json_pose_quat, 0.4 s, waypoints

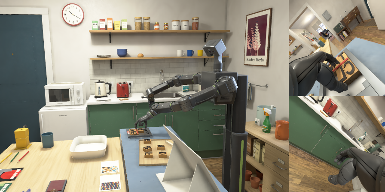R 455 -682 93, -4 -13 -99, -25 -96 14, 38, tips 13 14 104, 20 64 105, 5 64 105, -9 34 55, -18 33 50. L 633 -107 44, 19 0 -98, -98 0 -19, 59, tips 12 -4 105, 20 -76 105, 5 -75 105, -8 -34 55, -18 -33 50. Base. Camera 877 1715 610, -15 -98 -16, -99 15 -1
{"right": {"position": [0.455, -0.682, 0.093], "rotation": [0.069, 0.989, -0.129, -0.011], "gripper": 0.038, "thumb": [0.013, 0.014, 0.104], "index": [0.020, 0.064, 0.105], "middle": [0.005, 0.064, 0.105], "ring": [-0.009, 0.034, 0.055], "little": [-0.018, 0.033, 0.050]}, "left": {"position": [0.633, -0.107, 0.044], "rotation": [0.067, -0.703, 0.705, -0.067], "gripper": 0.059, "thumb": [0.012, -0.004, 0.105], "index": [0.020, -0.076, 0.105], "middle": [0.005, -0.075, 0.105], "ring": [-0.008, -0.034, 0.055], "little": [-0.018, -0.033, 0.050]}, "base": [0.000, 0.000, 0.000]}

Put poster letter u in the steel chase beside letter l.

{"right": {"position": [0.454, -0.682, 0.093], "thumb": [0.013, 0.013, 0.105], "ring": [-0.009, 0.034, 0.054]}, "left": {"position": [0.620, -0.075, 0.078], "rotation": [0.032, -0.661, 0.749, -0.038], "gripper": 0.060, "thumb": [0.012, -0.003, 0.105], "middle": [0.005, -0.076, 0.105], "ring": [-0.009, -0.034, 0.055], "little": [-0.017, -0.033, 0.050]}, "base": [0.000, -0.001, 0.000]}
